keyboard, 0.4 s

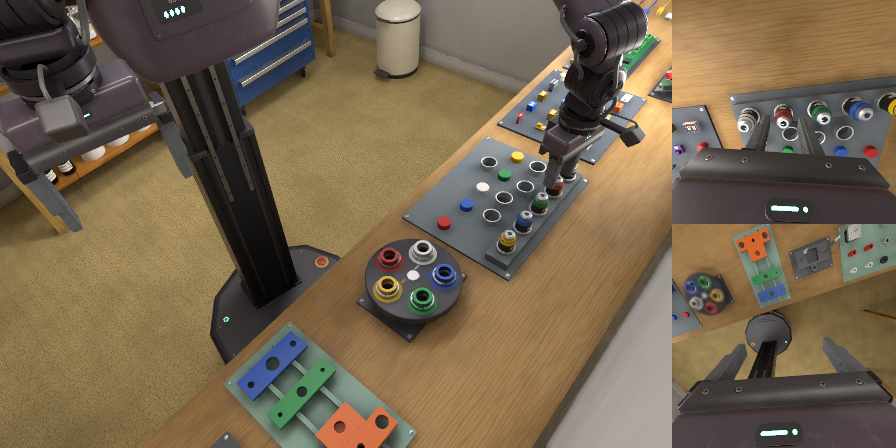R -249 323 337, 0 100 0, -83 0 -55, 110. L 357 654 637, 0 100 0, -82 0 -57, 39. Base. Camera 1581, -8 76 64, 99 10 0

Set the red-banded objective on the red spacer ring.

L> f25
